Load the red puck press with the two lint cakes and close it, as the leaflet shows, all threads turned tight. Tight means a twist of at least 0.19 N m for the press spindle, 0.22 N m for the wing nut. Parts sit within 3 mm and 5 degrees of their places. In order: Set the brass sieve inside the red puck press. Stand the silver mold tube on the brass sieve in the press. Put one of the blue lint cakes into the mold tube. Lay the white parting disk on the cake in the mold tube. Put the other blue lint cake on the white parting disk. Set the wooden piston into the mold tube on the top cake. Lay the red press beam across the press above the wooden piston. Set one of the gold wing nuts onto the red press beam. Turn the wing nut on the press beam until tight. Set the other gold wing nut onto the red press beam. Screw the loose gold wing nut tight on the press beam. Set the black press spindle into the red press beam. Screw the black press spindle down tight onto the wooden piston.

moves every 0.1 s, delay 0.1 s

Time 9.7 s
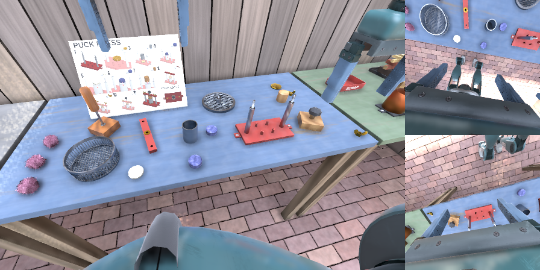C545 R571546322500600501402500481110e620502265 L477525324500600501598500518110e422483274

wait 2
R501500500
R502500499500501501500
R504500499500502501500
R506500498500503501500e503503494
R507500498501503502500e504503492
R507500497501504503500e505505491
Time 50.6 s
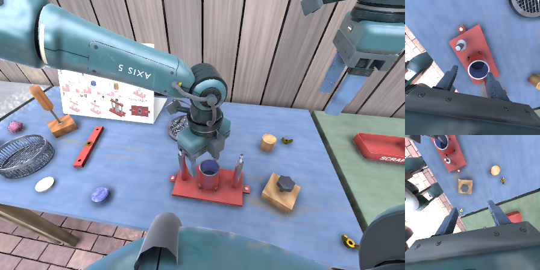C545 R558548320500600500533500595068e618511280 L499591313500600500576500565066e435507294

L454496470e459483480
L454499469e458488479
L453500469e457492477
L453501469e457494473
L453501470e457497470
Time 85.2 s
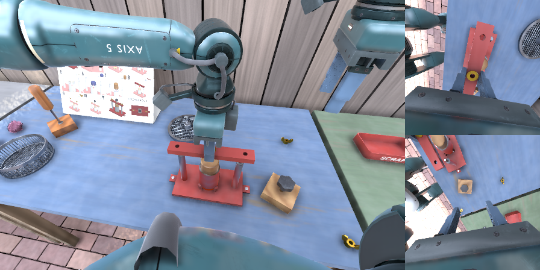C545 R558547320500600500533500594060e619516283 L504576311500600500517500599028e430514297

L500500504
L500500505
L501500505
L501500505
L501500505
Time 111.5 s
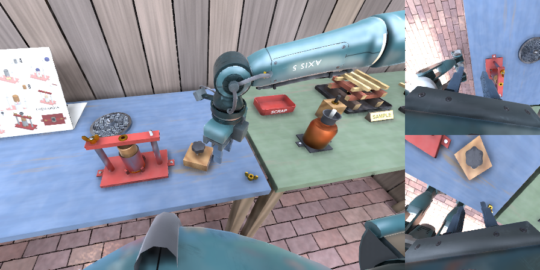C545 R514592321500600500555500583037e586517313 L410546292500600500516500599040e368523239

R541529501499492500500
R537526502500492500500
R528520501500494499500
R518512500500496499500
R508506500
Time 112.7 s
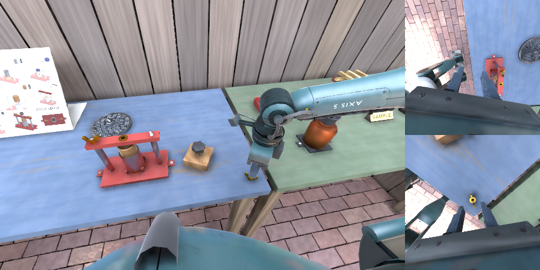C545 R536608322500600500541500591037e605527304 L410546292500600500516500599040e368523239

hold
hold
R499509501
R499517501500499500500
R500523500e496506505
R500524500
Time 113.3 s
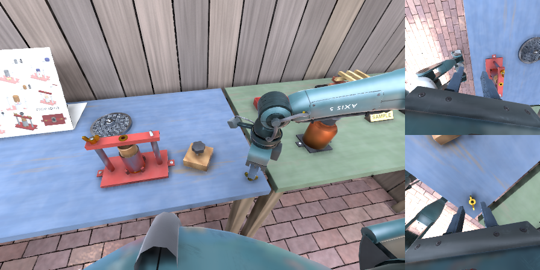C545 R536611322500600500541500591037e604529305 L410546292500600500516500599040e368523239

R500522501
R500517501
R500510500
hold
hold
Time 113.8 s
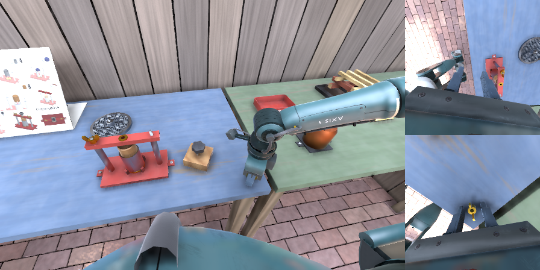C545 R536621323500600500540500592037e602532307 L410546292500600500516500599040e368523239

R500501500500499500473
hold
hold
hold
R501501501500501500500
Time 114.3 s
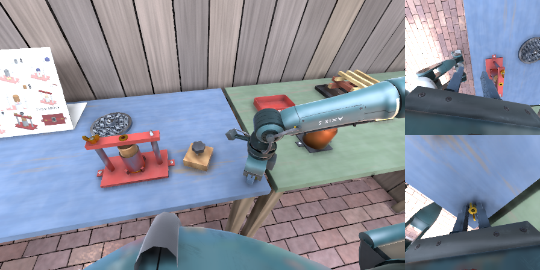C545 R536621322500600500539500592018e602532308 L410546292500600500516500599040e368523239

R500501501
R500501501500500500493
hold
hold
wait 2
R500492500
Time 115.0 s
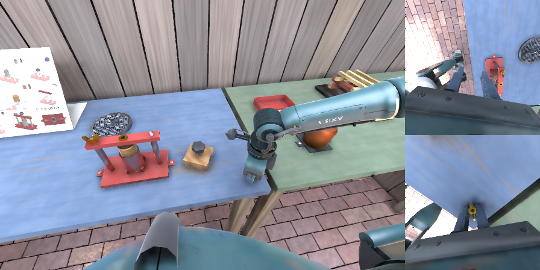C545 R536621323500600500540500592017e602532308 L410546292500600500516500599040e368523239

R497482501500499500500
R485470502500495500500
R472465504500491500500e479479511
R461465506500488500500e470479516
R455468508500486500500e464483518
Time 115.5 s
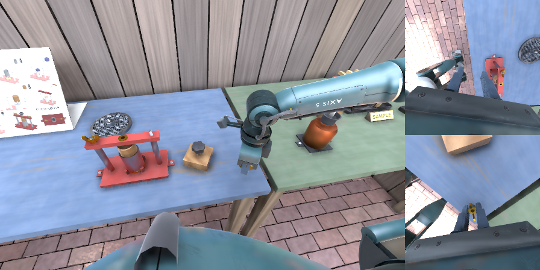C545 R528608324500600500531500595017e598527309 L410546292500600500516500599040e368523239

R453471508500485500500e459487518
R453472508500484500500e458486515
R453472508500484500500
R452472508500485500500
R451471509500485500500
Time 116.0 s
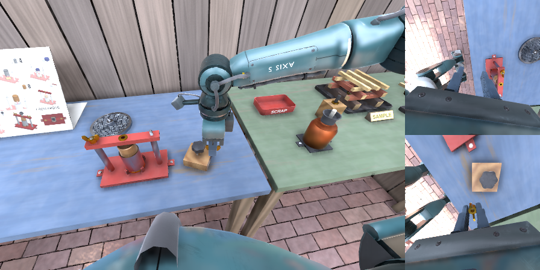C545 R503592328500600500503500600017e577519317 L410546292500600500516500599040e368523239

R452472508500485500500
R452472508500484501500
R452473508500484501500
R454477508500485500500
R456483508501486500500
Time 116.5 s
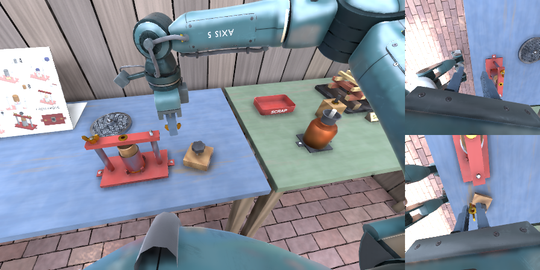C545 R477578332500600499475501597017e553515320 L410546292500600500516500599040e368523239

R469496505501491501500
R484506503500495501500e484502498
R495507502e494500499
Re499500500
R500501500501500500500
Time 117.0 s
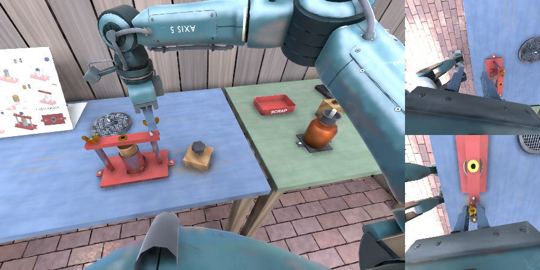C545 R466577334500600499463500593017e539516318 L410546292500600500516500599040e368523239

hold
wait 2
R499501500
R497503501
R496504501
R496504501
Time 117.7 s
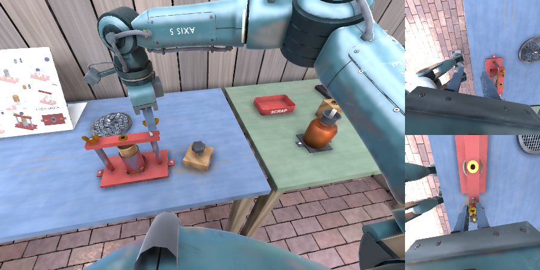C545 R465578334500600500463500593017e539516318 L410546292500600500516500599040e368523239

R496504501
R496504501
R498504501
R499505500
R499505500
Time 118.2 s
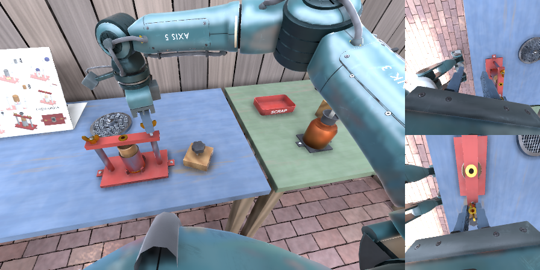C545 R463580335500600500463500593017e537518318 L410546292500600500516500599040e368523239

R499505500
R500505500
R500506500
R500506500
R500506500
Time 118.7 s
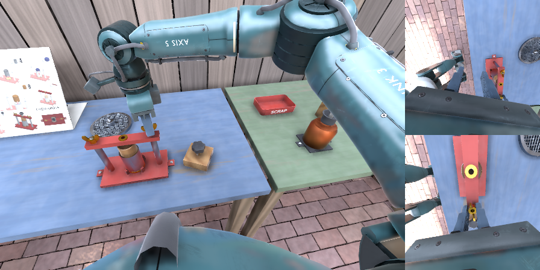C545 R463583335500600500463500593017e536519318 L410546292500600500516500599040e368523239

R500505500
R500504500
R500504500
R500500500
hold
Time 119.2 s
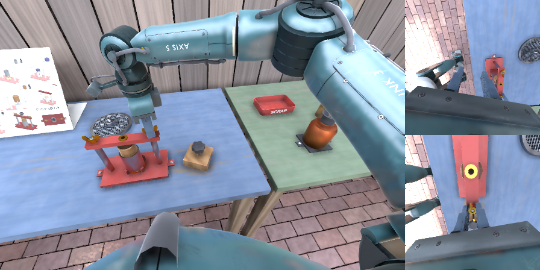C545 R463584335500600500463500593017e536520319 L410546292500600500516500599040e368523239

hold
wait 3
R499500501500525500500
R499501501500550500500
R499501502501560500500
R500501502501560500500
